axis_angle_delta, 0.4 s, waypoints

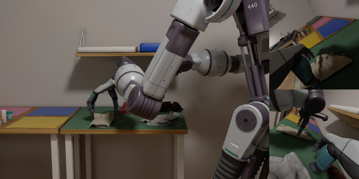R 550 -104 865, 17 4 -98, 94 29 18, 45, tips 21 25 154, 30 90 155, 6 90 154. L 696 111 819, 0 0 -100, -74 -67 0, 98, tips 21 1 153, 30 -118 155, 6 -117 154. Base. Camera -784 1398 1202, 69 -71 -14, -72 -70 -1

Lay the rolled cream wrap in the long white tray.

right position: 0.0 0.0 0.0; gripper: 4.5; thumb: 0.0 0.0 0.0; index: 0.0 0.0 0.0; middle: 0.0 0.0 -0.1
left position: -0.5 -0.1 -1.2; gripper: 8.6; thumb: 0.0 -0.6 0.0; index: 0.0 0.6 0.0; middle: 0.0 0.5 0.0
base: 0.0 0.0 0.0
